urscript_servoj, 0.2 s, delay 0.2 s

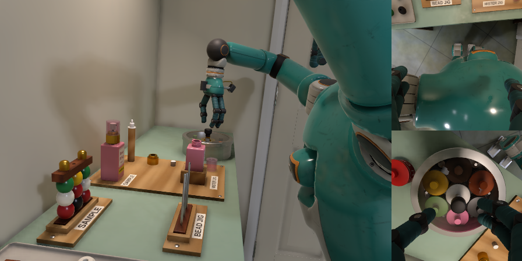R joints 114 96 -70 119 109 -93 -80, 430 -299 974, 2 2 -100, -66 75 0, 56, tips 0 -37 145, 12 35 146, -12 36 146. L joints 158 62 -53 121 -25 103 23, 174 96 1183, -1 1 -100, 0 -100 -1, 126, tips 0 75 145, 12 -74 147, -12 -74 147. Torso joints 385. Base. Camera 263 627 1154, 22 -95 -22, -97 -24 8
servoj([1.9859, 1.6711, -1.2155, 2.0787, 1.9033, -1.6217, -1.3981]) # right
rq_move(141) # right
set_thumb([0.000, -0.037, 0.145]) # right
set_index([0.012, 0.035, 0.146]) # right
set_middle([-0.012, 0.036, 0.146]) # right
servoj([2.7654, 1.0767, -0.9294, 2.1121, -0.4443, 1.7951, 0.4004]) # left
rq_move(0) # left
set_thumb([0.000, 0.075, 0.145]) # left
set_index([0.012, -0.074, 0.147]) # left
set_middle([-0.012, -0.074, 0.147]) # left
set_torso([0.385])
set_base([0.000, 0.000, 0.0000])

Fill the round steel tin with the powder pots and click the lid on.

servoj([2.0996, 1.6291, -1.1200, 1.9560, 1.9993, -1.8202, -1.3993]) # right
rq_move(123) # right
set_thumb([0.000, -0.042, 0.145]) # right
set_index([0.012, 0.040, 0.146]) # right
set_middle([-0.012, 0.041, 0.146]) # right
servoj([2.7645, 1.0764, -0.9297, 2.1127, -0.4449, 1.7945, 0.4004]) # left
